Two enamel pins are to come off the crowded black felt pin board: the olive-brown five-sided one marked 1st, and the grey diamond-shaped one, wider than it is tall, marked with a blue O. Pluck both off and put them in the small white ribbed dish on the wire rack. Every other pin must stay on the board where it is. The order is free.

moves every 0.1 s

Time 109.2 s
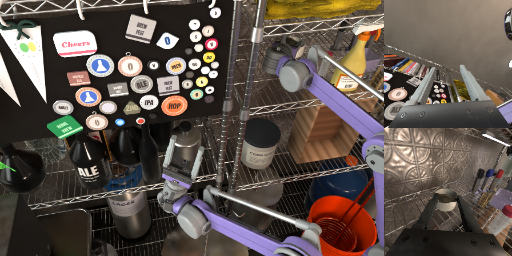C546 R595659520547522586588500452047e621652379 L498646379519402498592518465061e552667313

R511500524
R512502529
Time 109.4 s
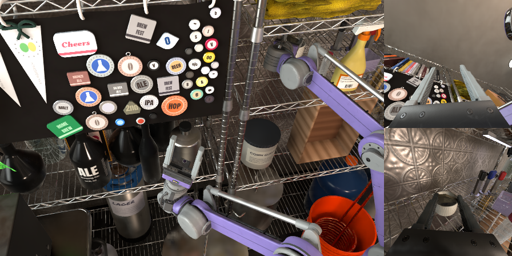C546 R597659525547521586588500452047e620654382 L498646379519402498592518465061e552667313

R513505529497500501500
R512507526494500503500
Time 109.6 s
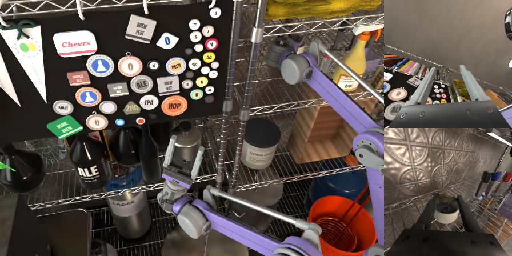C546 R600660531547523585588500452047e619657387 L498646379519402498592518465061e552667313

R509510517492500504500
R504513508492500505500
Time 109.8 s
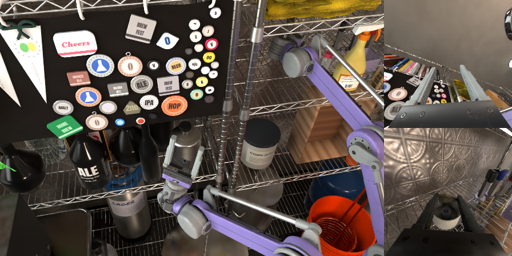C546 R602663536546530584588499452047e619661392 L498646379519402498592518465061e552667313

R501513503492500505500
R500512501493500504500
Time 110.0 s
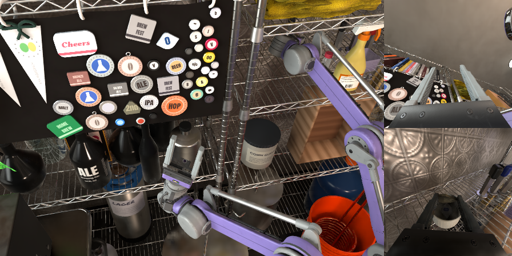C546 R602665536545536582588500452047e618663394 L498646379519402498592518465061e552667313

R500511500495500503500
R500509500497500502500
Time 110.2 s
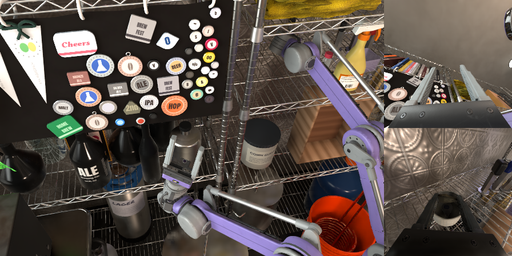C546 R602668536544541580588500452047e618664395 L498646379519402498592518465061e552667313

R500505500498500501500
hold
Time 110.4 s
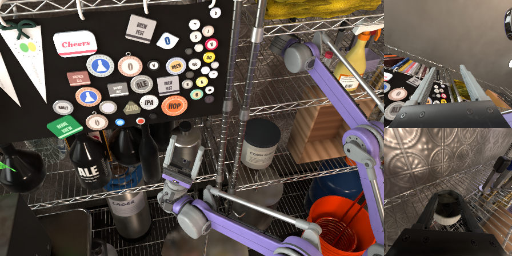C546 R602669536544542579588500452047e618664396 L498646379519402498592518465061e552667313

hold
R501500500500500500510
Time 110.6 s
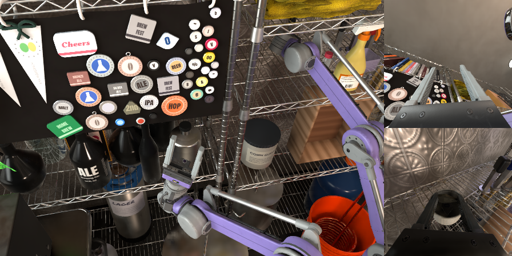C546 R602669536544542579588500452047e618664396 L498646379519402498592518465061e552667313

R500500500500500500505
R500500500
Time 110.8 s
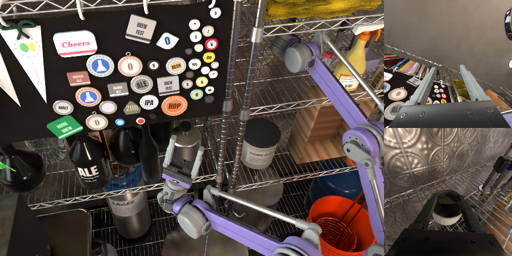C546 R602669536544542579588500452055e618664396 L498646379519402498592518465061e552667313

hold
R500500500500500500497
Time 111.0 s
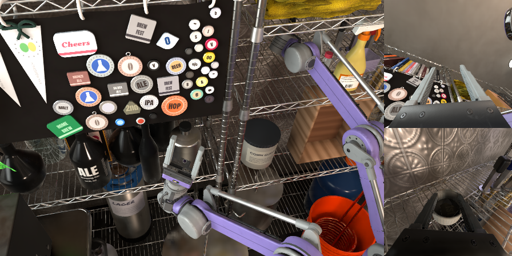C546 R602669536544542579588500452052e618664396 L498646379519402498592518465061e552667313

hold
R500499500
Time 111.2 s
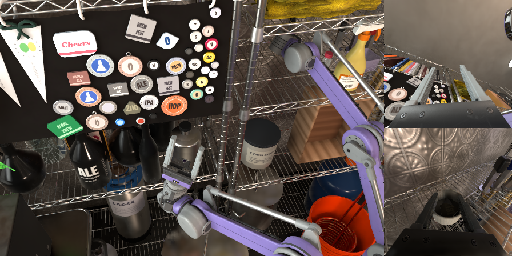C546 R602669536544542579588500452050e618664396 L498646379519402498592518465061e552667313

R500493500503500498500
R500487499506500497500
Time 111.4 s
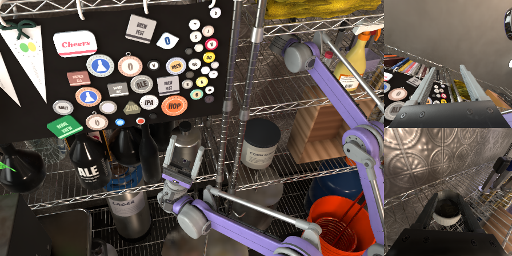C546 R603668536544541580588500452050e618664395 L498646379519402498592518465061e552667313

R499483497508500495500
R497482494510499494503
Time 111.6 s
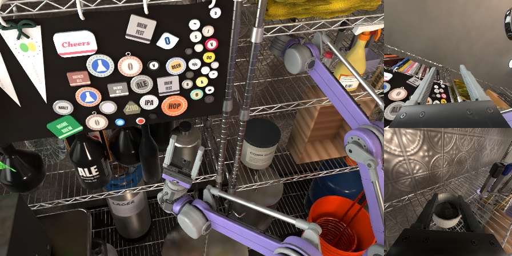C546 R602664536545534582588500452050e619662394 L498646379519402498592518465061e552667313

R493485483508498497500
R489489470505496499512
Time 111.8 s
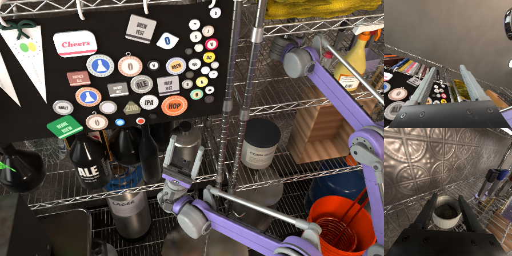C546 R601661533545528585588500453053e620658389 L498646379519402498592518465061e552667313

R487494458503495500500
R484498450502495501514
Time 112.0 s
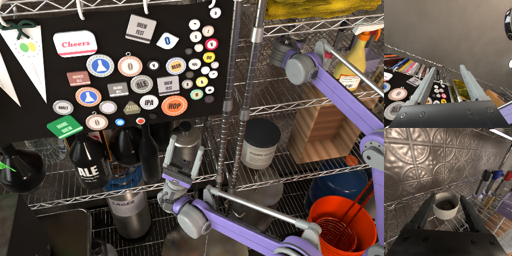C546 R598660524542525587590501457062e623652379 L498646379519402498592518465061e552667313

R481500449
R477501453501500500504
